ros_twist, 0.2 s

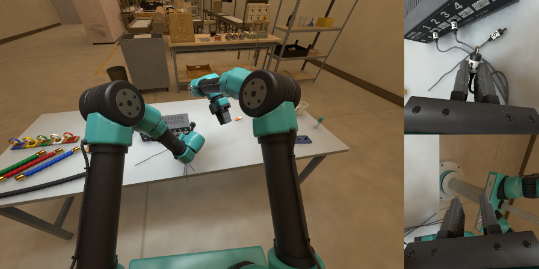R 606 -166 1058, -61 -33 -72, -62 -37 69, 26. L 655 64 878, 64 41 -65, -17 -75 -64, 12. Camera 52 -7 1506, 72 -6 -69, -9 -100 0

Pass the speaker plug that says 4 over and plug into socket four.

right_twist: {linear: {x: 0.000, y: 0.000, z: 0.000}, angular: {x: 0.00, y: 0.00, z: 0.00}}
right_gripper: {position: 0.026}
left_twist: {linear: {x: 0.044, y: 0.030, z: -0.030}, angular: {x: -0.51, y: 0.28, z: 0.37}}
left_gripper: {position: 0.000}
